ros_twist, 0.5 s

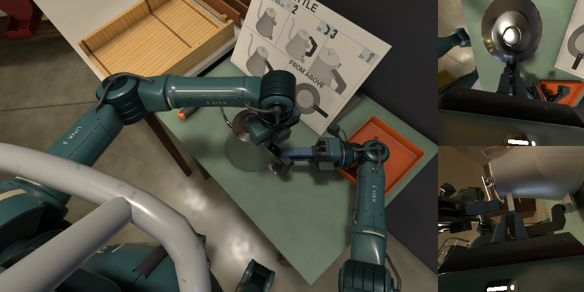R 451 -78 133, -37 93 1, 0 1 -100, 15. L 458 -31 164, 0 1 -100, 81 -59 -1, 8. Base. Camera 181 -96 782, 32 26 -91, 42 -90 -11

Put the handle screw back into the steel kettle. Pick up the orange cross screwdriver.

right_twist: {linear: {x: 0.000, y: 0.000, z: 0.000}, angular: {x: 0.00, y: 0.00, z: 0.00}}
right_gripper: {position: 0.000}
left_twist: {linear: {x: -0.001, y: 0.000, z: -0.017}, angular: {x: 0.00, y: 0.00, z: 0.00}}
left_gripper: {position: 0.000}
cmd_vel: {linear: {x: 0.000, y: 0.000}, angular: {z: 0.000}}
